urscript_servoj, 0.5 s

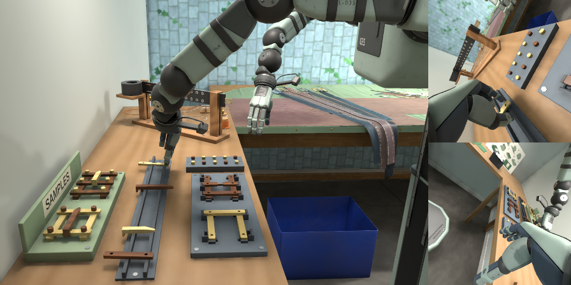R joints 105 77 46 131 31 2 -115, 328 -208 68, -1 0 -100, 36 93 -1, 81, tips 13 -10 103, 18 89 104, 3 90 105, -11 90 102. L joints 99 -10 0 59 -39 -19 -65, 575 -11 47, 19 -1 -98, 3 100 0, 15, tips 12 -20 105, 12 -59 105, 5 -36 62, -8 -34 55. Torso joints 817. Base. Camera 440 859 399, 3 -94 -34, -100 -3 1
servoj([1.8263, 1.3401, 0.8060, 2.2945, 0.5371, 0.0315, -2.0056]) # right
rq_move(0) # right
set_thumb([0.013, -0.010, 0.103]) # right
set_index([0.018, 0.089, 0.104]) # right
set_middle([0.003, 0.090, 0.105]) # right
set_ring([-0.011, 0.090, 0.102]) # right
servoj([1.7331, -0.1721, 0.0033, 1.0249, -0.6784, -0.3233, -1.1426]) # left
rq_move(207) # left
set_thumb([0.012, -0.020, 0.105]) # left
set_index([0.012, -0.059, 0.105]) # left
set_middle([0.005, -0.036, 0.062]) # left
set_ring([-0.008, -0.034, 0.055]) # left
set_torso([0.817])
set_base([0.000, 0.000, 0.0000])

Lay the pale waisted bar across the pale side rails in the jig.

servoj([1.8263, 1.3410, 0.8057, 2.2952, 0.5371, 0.0317, -2.0062]) # right
servoj([1.5502, -0.1636, 0.0696, 0.6539, -0.6495, -0.5142, -1.1121]) # left
set_thumb([0.013, -0.020, 0.105]) # left
set_middle([0.005, -0.036, 0.063]) # left
set_base([0.000, 0.000, 0.0002])
